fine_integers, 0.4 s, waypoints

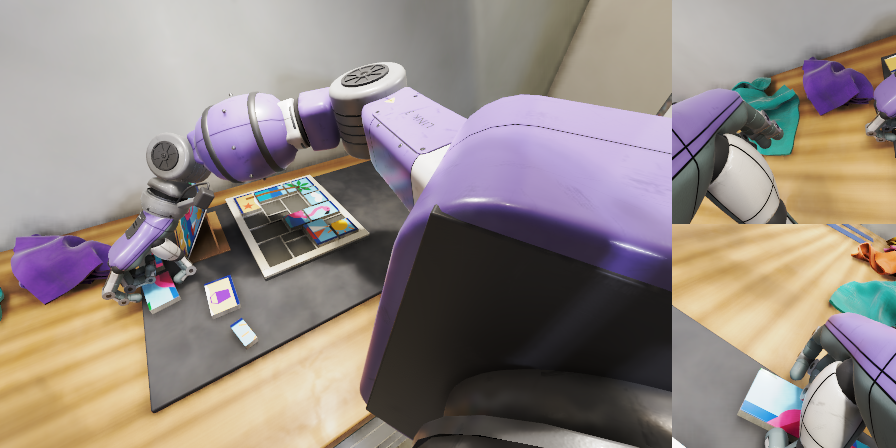R 551 -183 15, -14 8 -99, 37 93 3, 31, tips 16 15 107, 16 78 108, 6 44 74, -10 40 66. L 484 -31 206, 0 0 -100, -100 0 0, 96, tips 15 12 123, 21 -106 124, 4 -106 125, -13 -107 122. Base. Head -61 40. Camera 158 -74 404, 38 -67 -64, -87 -49 0
55074,-18345,1485,-5663,-29341,-831,3068,1611,1536,10728,1581,7820,10794,644,4387,7437,-984,3988,6561,48378,-3132,20578,22212,-22210,1,9600,1508,1201,12308,2107,-10568,12422,400,-10623,12529,-1251,-10687,12155,0,0,0,-10587,6982

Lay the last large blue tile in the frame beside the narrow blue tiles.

55059,-18331,1451,-5654,-29341,-825,1795,1671,2240,10618,1640,7112,10746,645,4387,7448,-985,3980,6561,48401,-3143,20539,22204,-22215,6,9600,1508,1201,12308,2107,-10568,12422,400,-10623,12529,-1251,-10687,12155,29,54,3,-10582,6982
